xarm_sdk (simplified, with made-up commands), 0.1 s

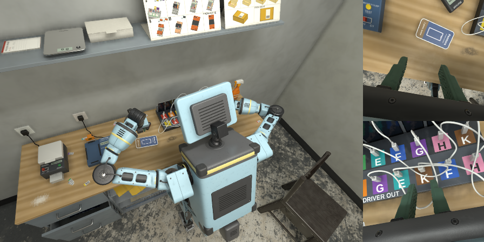R 553 -329 935, 61 1 -79, 0 -100 -1, 25. L 431 334 1104, 25 0 -97, 0 -100 0, 55. Base. Camera -237 408 2036, 54 -30 -78, -41 -91 6
right.set_servo_cartesian([552.6, -329.4, 935.3, -179.1, -37.8, -0.5])
right.set_gripper_position(190)
left.set_servo_cartesian([430.6, 333.8, 1103.8, -179.9, -14.4, -0.2])
left.set_gripper_position(428)
base.move(0.0, 0.0, 0.0)

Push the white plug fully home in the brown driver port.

right.set_servo_cartesian([562.8, -329.7, 907.2, -179.4, -38.2, -0.3])
left.set_servo_cartesian([430.6, 333.9, 1103.3, -179.9, -14.4, -0.2])
base.move(0.0, -0.1, 0.0)
